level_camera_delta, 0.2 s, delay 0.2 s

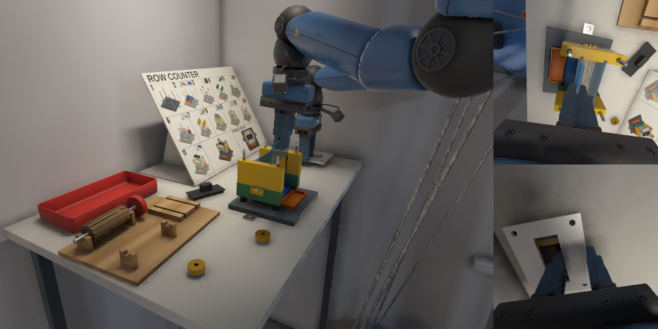R 184 301 921, 0 100 0, -49 0 -87, 33. L 76 186 651, -7 100 3, -87 -7 48, 3. Base. Camera 326, 1 34 94, 100 -2 0

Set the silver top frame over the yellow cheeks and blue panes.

R500500500500500500489 L496502501496500492497 B500500500
